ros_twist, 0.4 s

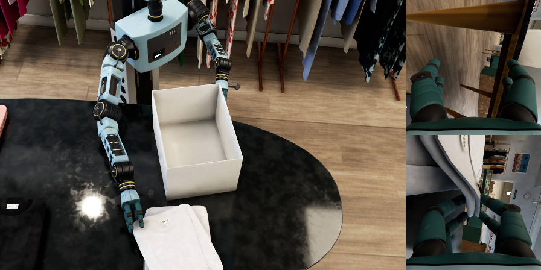R 728 -644 848, 88 -42 -23, 23 -4 97, 17, tips 19 -18 130, 19 16 131, -19 16 131, -19 -17 131. L 420 85 678, 63 -65 -42, 29 -31 91, 112, tips 18 66 131, 19 -66 131, -19 -66 131, -19 66 131. Camera 1409 -1076 2424, -42 45 -79, 68 73 6

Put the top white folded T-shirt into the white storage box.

right_twist: {linear: {x: -0.049, y: -0.043, z: 0.006}, angular: {x: 0.13, y: 0.42, z: -0.01}}
right_gripper: {position: 0.003}
right_thumb: {thumb_x: 0.000, thumb_y: 0.000, thumb_z: 0.000}
right_index: {index_x: 0.000, index_y: 0.000, index_z: 0.000}
right_middle: {middle_x: 0.000, middle_y: 0.000, middle_z: 0.000}
right_ring: {ring_x: 0.000, ring_y: 0.000, ring_z: 0.000}
left_twist: {linear: {x: 0.000, y: 0.000, z: 0.000}, angular: {x: 0.00, y: 0.00, z: 0.00}}
left_gripper: {position: 0.112}
left_thumb: {thumb_x: 0.000, thumb_y: 0.000, thumb_z: 0.000}
left_index: {index_x: 0.000, index_y: 0.000, index_z: 0.000}
left_middle: {middle_x: 0.000, middle_y: 0.000, middle_z: 0.000}
left_ring: {ring_x: 0.000, ring_y: 0.000, ring_z: 0.000}
